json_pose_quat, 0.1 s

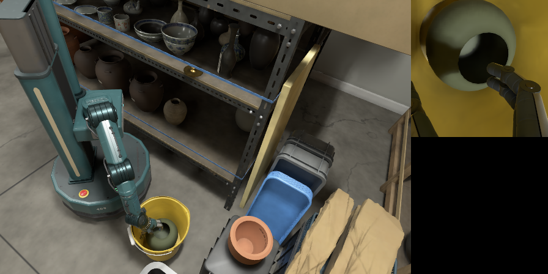R 269 -410 180, 36 9 -93, 90 24 38, 83, tips 0 -82 111, 10 15 123, -10 15 123. Camera 276 -913 1424, 22 65 -73, 97 -21 11
{"arm": {"position": [0.269, -0.410, 0.180], "rotation": [0.117, 0.599, 0.778, 0.151], "gripper": 0.083, "thumb": [0.000, -0.082, 0.111], "index": [0.010, 0.015, 0.123], "middle": [-0.010, 0.015, 0.123]}}

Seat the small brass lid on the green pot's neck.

{"arm": {"position": [0.269, -0.410, 0.181], "gripper": 0.082, "index": [0.010, 0.014, 0.123]}}
